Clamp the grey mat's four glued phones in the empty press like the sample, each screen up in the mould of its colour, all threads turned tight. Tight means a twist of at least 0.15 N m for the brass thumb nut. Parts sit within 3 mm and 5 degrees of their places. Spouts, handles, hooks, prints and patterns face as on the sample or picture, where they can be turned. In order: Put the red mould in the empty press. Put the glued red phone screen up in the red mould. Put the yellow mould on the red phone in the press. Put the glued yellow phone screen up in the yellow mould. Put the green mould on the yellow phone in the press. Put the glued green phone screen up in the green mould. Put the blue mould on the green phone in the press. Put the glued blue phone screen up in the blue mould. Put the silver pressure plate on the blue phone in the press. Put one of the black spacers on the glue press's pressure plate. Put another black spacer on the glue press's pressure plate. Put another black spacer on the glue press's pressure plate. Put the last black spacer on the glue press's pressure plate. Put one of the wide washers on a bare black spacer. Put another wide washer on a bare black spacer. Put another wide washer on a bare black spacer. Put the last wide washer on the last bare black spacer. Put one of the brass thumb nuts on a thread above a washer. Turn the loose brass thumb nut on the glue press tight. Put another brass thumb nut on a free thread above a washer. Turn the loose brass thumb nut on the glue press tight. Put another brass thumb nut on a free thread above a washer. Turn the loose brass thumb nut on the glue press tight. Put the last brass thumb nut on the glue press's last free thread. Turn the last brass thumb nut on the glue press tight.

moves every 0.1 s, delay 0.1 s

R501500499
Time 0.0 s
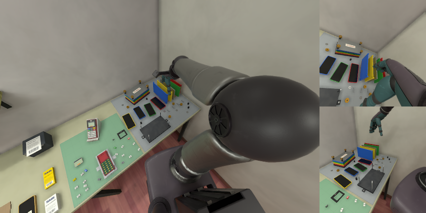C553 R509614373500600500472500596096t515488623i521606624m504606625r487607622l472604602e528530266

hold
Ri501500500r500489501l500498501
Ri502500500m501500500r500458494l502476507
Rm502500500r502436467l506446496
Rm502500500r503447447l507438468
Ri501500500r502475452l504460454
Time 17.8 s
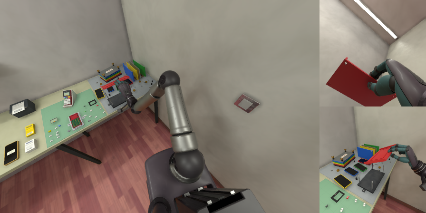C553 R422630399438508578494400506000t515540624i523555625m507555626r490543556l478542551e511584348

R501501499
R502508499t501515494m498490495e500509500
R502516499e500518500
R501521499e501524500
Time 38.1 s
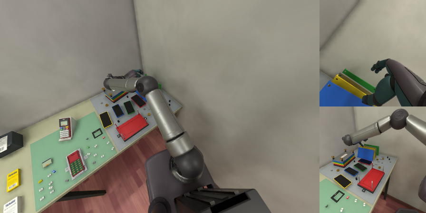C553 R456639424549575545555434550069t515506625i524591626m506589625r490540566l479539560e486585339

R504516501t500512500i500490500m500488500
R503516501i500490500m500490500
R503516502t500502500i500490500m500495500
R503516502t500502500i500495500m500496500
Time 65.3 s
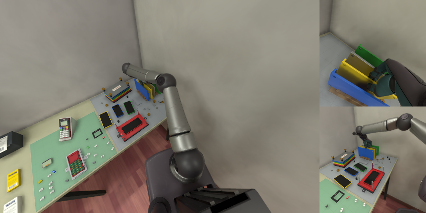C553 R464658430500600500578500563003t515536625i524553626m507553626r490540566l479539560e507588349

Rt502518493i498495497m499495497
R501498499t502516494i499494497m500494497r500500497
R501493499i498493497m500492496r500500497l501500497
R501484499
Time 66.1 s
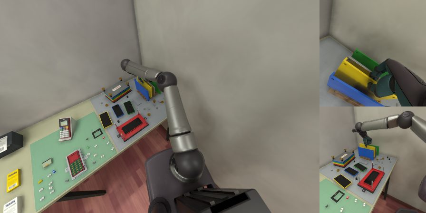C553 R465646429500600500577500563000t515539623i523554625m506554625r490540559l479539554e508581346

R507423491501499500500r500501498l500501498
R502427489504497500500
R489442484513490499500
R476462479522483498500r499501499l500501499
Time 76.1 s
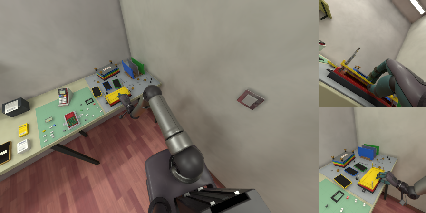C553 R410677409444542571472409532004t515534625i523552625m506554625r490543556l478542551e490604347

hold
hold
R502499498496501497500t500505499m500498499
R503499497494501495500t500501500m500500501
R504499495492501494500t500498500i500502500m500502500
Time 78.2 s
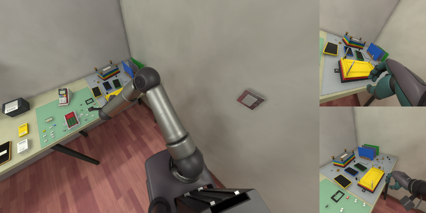C553 R412659375490593536515465593013t515533624i523560625m507560625r490540565l478539558e484567327

R486479448469545501500
R489481455474538500500
R493486469482526500500
R497492483490514500500
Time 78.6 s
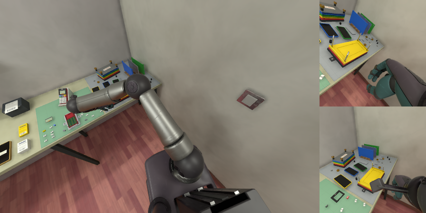C553 R407652358499600505561496579013t515533624i523560625m507560625r490540566l479539559e476574326

hold
hold
hold
hold
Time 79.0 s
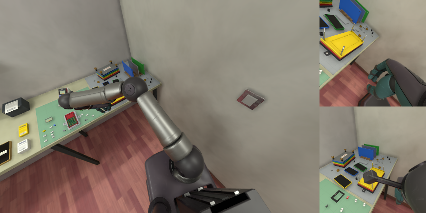C553 R406651355500600499567501574013t515533624i523560625m507560625r490540566l479539559e475575326

hold
B501500500
B506502500
B514505500
B524509501
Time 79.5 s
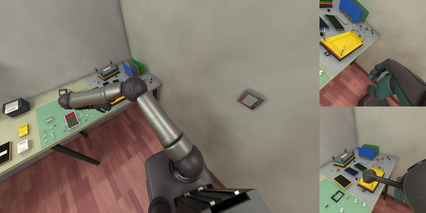C553 R406651355499600500567501574013t515533624i523560625m507560625r490540566l479539559e474575326

B533513501
B542516501
B549518501
B554520501
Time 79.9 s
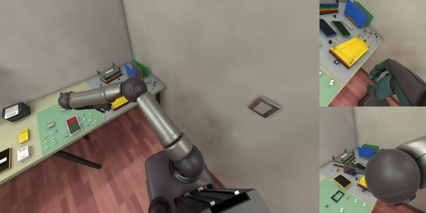C553 R406651355500600499567501574013t515533624i523560625m507560625r490540566l479539559e475575326

B558521501
B561522501
B562523501
B561523501
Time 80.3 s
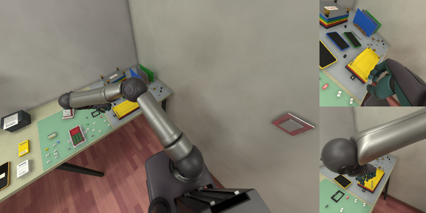C553 R406651355500600499567501574013t515533624i523560625m507560625r490540566l479539559e475575326

B559522501
B556521502
B551519501
B545517501
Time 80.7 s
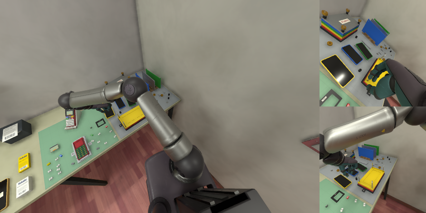C553 R407651354500600499567501574013t515533624i523560625m507560625r490540566l479539559e476575325

B537514501
B529511501
B519507500
B510503500
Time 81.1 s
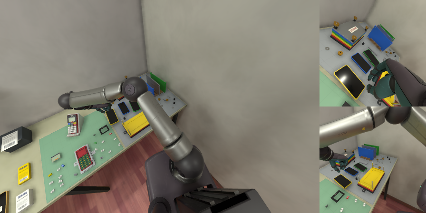C553 R407651354500600499567501574013t515533624i523560625m507560625r490540566l479539559e476575325

hold
hold
hold
hold
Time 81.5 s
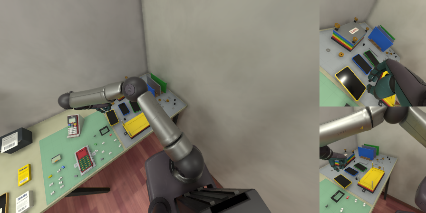C553 R406651355500600499567501574013t515533624i523560625m507560625r490540566l479539559e475575326

hold
hold
hold
R501508503500504500500t500493500i500508500m500508500
R499518507500508500500t500481500i500520500m500520500
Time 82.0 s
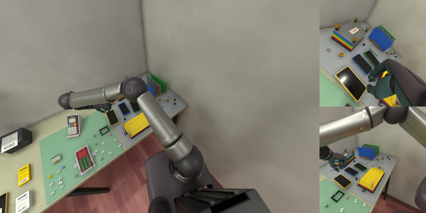C553 R406651355500600499567501574013t515533624i523560625m507560625r490540566l479539559e475576326

R498532512500514500500t500470500i500531500m500526501
R497541515501518500500t500474500i500526500m500525500
R498545515501518500500
R498544512501514500500
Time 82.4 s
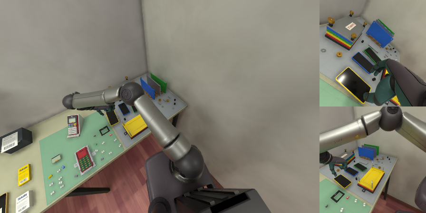C553 R405663359500600500579500561071t515504625i523591626m507589626r490540566l479539559e468588327

R500535507500509500500
R500525502
R501514500
hold
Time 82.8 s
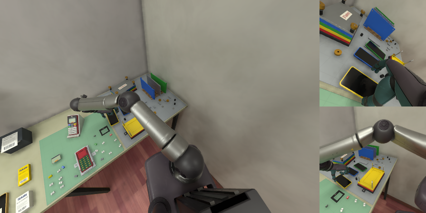C553 R405675362500600499585500553078t515500624i523593625m507593625r490540566l479539559e465596327

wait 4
R502499499
hold
R502499499
hold
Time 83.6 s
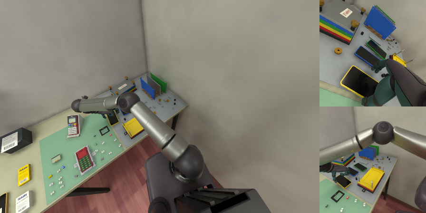C553 R405676362500600500585500553078t515500624i523593625m507593625r490540566l479539559e465596327

hold
R501508499
R501516499501500500500
R501519499
R501515500
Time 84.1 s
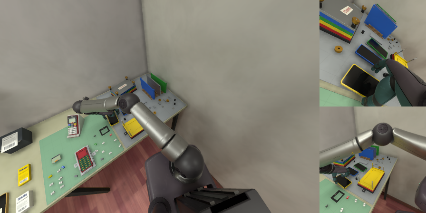C553 R405680362500600500585500553078t515500624i523593625m507593625r490540566l479539559e464599327

R502509500
hold
hold
hold
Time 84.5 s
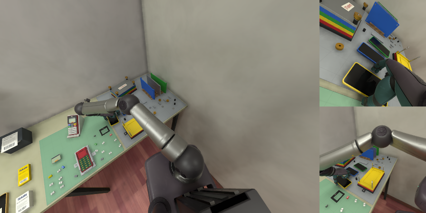C553 R405683362500600500585500553078t515500624i523593625m507593625r490540566l479539559e464601327

Rt500505500i500495500m500495500
hold
Rt500505500i500495500m500495500
Rt500499500i500495500m500495500
Rt500499500i500495500m500495500
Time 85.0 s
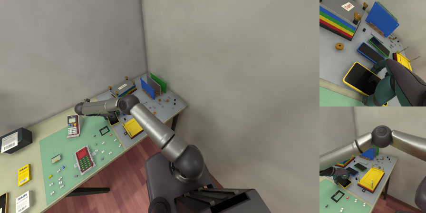C553 R405683362500600500585500553068t515504624i523587625m507587625r490540566l479539559e464600327

Ri500495500m500495500
Ri500495500m500495500
Ri500495500m499500500
Rt500507501i500499500m500499500
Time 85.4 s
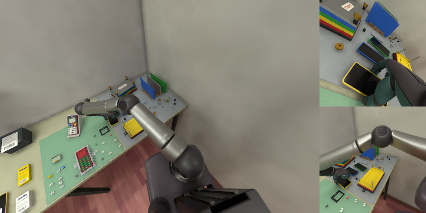C553 R405683362500600500585500553066t515502624i523582625m506583625r490540566l479539559e464600327

Rt501516500i500496500m500496499r500500497l500500498
Rt501523499i500493499m500491498
Rt501522499i499490499m500490498l501500497
R501498499i499488499m499489498r500500497
R501493499t501521498l501501498
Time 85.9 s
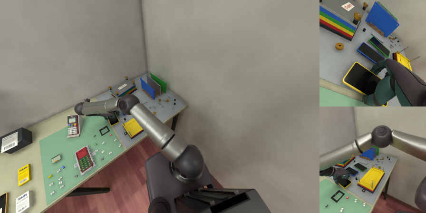C553 R405683362500600500585500553063t515506625i524583625m507583625r490540563l479539557e464600327

R501485499500498500500r500500497l500500498
R502467499500492500500i499489499m500489498r500500497l500500498
R502450500500484500500
R504436499500476500500r500501497l500501498
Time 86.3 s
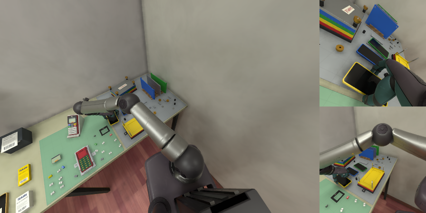C553 R405676362500600500582500558062t515505624i523583625m506583625r490540560l479540554e467593327

R509432497500469500500
R524439493500463500500
R540450489500460500500r499501498l500501498
R555466484500459500500
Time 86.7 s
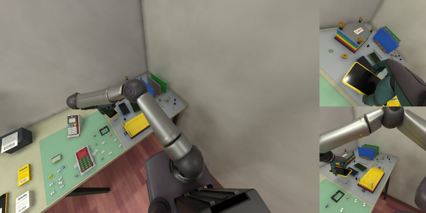C553 R409654361500600500554500584062t515505624i523583625m506583625r491541558l479541552e484570329

R564478481500461500500
R569490479500463500500
R571497478499464499500r500502499
R571504478499464499500
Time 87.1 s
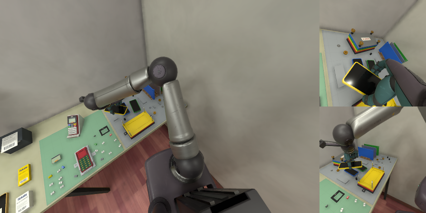C553 R431647355499600501509499600062t515505624i523583625m506583625r490542556l478541551e513551324

R570510479499463499500
R561524482500461500500
R549538485500461500500
R530551489499467500500e529520524
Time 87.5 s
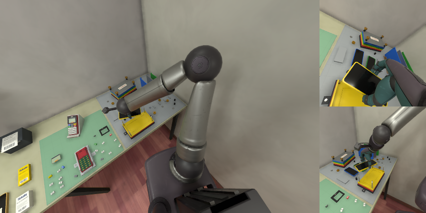C553 R453652349500600501463499593062t515505624i523583625m506583625r490543555l478541551e534543315

R514555493498475500500e517537547
R504547496499485500500
R501534498
R500518498
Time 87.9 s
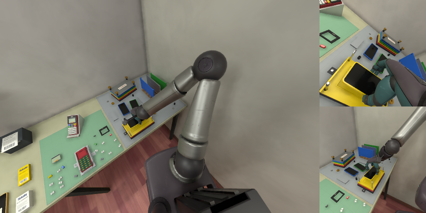C553 R459670346500600499438501579062t515505624i523583625m506583625r490543555l478541551e538555330

hold
hold
R501499500
hold
Rt500521498
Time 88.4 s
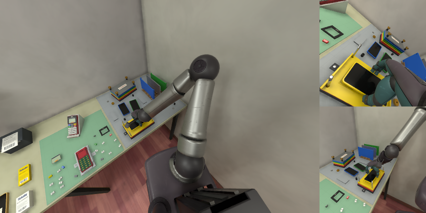C553 R458673346500600500438500578062t515505624i523583625m506583625r490543555l478541551e538557332

R500502501
R500505502500499500500
R500507502
R501506501
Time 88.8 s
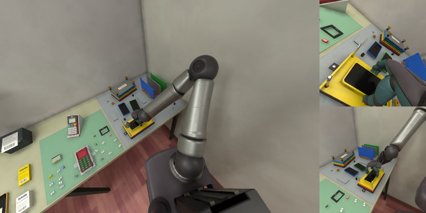C553 R458675347500600500437500578062t515505624i523583625m506583625r490543555l478541551e538559334

hold
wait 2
R500499499
R500499498500501500500
hold
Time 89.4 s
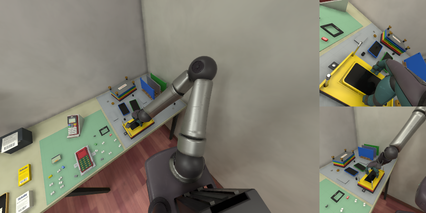C553 R458676347500600500437500578062t515505624i523583625m506583625r490543555l478541551e538560335

hold
hold
Rt500516500i500492500m500492499
R501499500500500501500t500505500i500497500m500497500
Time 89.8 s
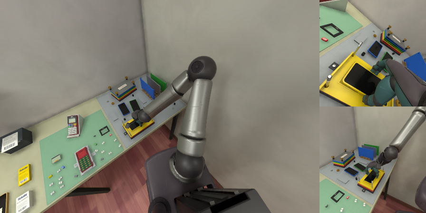C553 R458676347500600500438501578063t515505624i523583625m506583625r490543555l478541551e538560335

Rt500499500i500501500m500501500
Rt500497500i500503500m500503500
Rt500496500i500505500m500505500
Rt500493500i500510500m500510500r500498504l500500503
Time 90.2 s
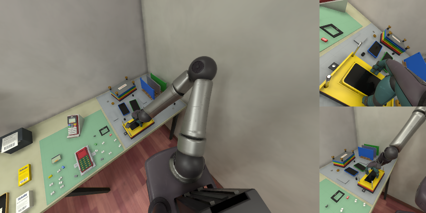C553 R458676347499600500438500578069t515502624i524585625m506586625r490543555l478541551e538560335

R501495499500500499500t500498500i500508500m500508500l500499503
R501489499m500505500r500498507l501498506
R500480499i500501500l500499503e501482482
R500476498r500500503e503478477
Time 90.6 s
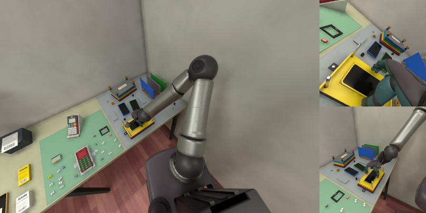C553 R458673347500600499438501578079t515500624i524593626m507593625r490541562l479540556e538556331

R501481499r500500502l500500502e502483481
Rr500500502e500490489
Rr500500502
Rr500500502l500500502
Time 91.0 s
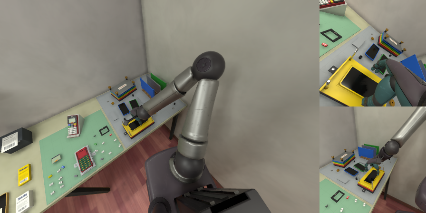C553 R458668347500600499438501578079t515500624i524593626m507593625r490541564l478540558e538552327

hold
R501501499r500499501
R502509498l501499501
R503519497501499501500
R503522497
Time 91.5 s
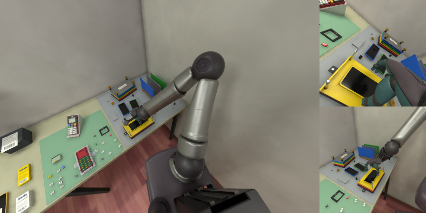C553 R458670347500600499438501578079t515500624i524593626m507593625r490540566l478539560e538555330

R502518498
R501510499
hold
hold
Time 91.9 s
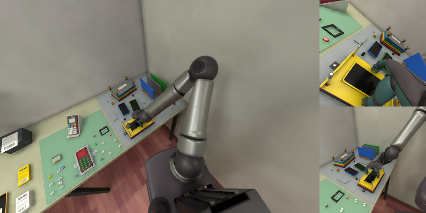C553 R459676346500600500437500578079t515500624i524593626m507593625r490540566l479539560e538560334

hold
R501499499t500506500i500496500m500495500
hold
Rt500506500i500496500m500495500
Rt500506500i500496500m500495500
